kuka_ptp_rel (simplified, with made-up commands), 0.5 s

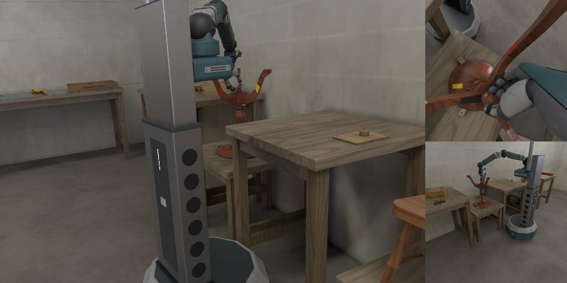R joints -44 68 52 60 -114, 552 428 949, 55 -23 -80, -74 30 -60, 23, tips 15 29 124, 24 66 125, 6 69 124. Torso joints 754. Base. Camera -637 -1131 1154, 52 81 -26, 83 -55 -6

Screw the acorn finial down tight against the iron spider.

PTP_REL {A1 1.96, A2 8.99, A3 -18.06, A4 7.27, A5 59.77}
GRIP(8.4)
SET_thumb({thumb_x 0.4, thumb_y 1.5, thumb_z -0.2})
